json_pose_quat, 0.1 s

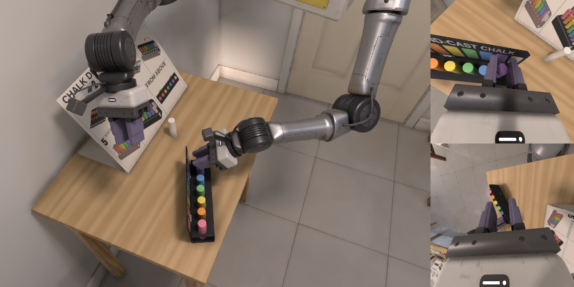R 778 -52 331, 38 37 -85, 27 -92 -28, 26. L 633 16 120, 50 -66 -56, -80 -60 0, 21. Base. Camera 1025 329 867, -50 -33 -80, -55 83 0
{"right": {"position": [0.778, -0.052, 0.331], "rotation": [0.170, -0.957, -0.101, -0.214], "gripper": 0.026}, "left": {"position": [0.633, 0.016, 0.120], "rotation": [0.210, 0.790, -0.392, 0.421], "gripper": 0.021}, "base": [0.000, 0.000, 0.000]}

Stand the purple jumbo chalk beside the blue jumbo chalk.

{"left": {"position": [0.633, 0.016, 0.116], "gripper": 0.014}}
